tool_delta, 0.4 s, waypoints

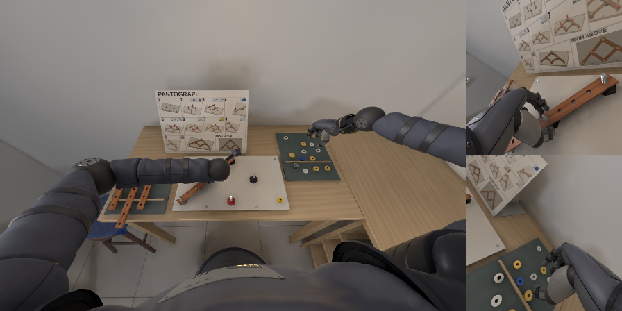R 351 500 458, 0 100 0, -40 0 91, 25, tips 15 19 124, 15 75 125, 7 43 74, -10 40 66, -21 39 59. L -110 593 334, 0 100 1, 72 1 -69, 34, tips 15 -23 124, 23 -71 126, 6 -71 126, -10 -41 65, -22 -39 59. Base. Head -9 53. Camera 641, 0 80 61, 100 0 0

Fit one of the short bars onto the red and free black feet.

R500500499t500500500i500500500m500500499r500500500l500500499 L479483458500500500498t500500500i501501500m501500500r500501501l500500500 B500500500
